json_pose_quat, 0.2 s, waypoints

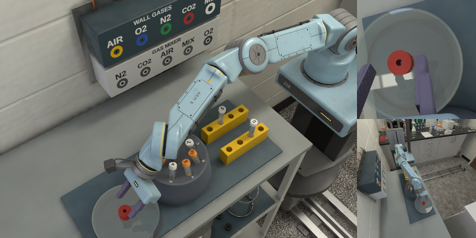R 908 47 103, 71 -2 -71, -3 -100 0, 52. Base. Camera 1033 479 966, -35 -50 -79, -82 58 -1
{"arm": {"position": [0.908, 0.047, 0.103], "rotation": [0.005, 0.924, -0.013, 0.383], "gripper": 0.052}, "base": [0.000, 0.000, 0.000]}

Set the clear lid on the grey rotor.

{"arm": {"position": [0.913, 0.050, 0.093]}}
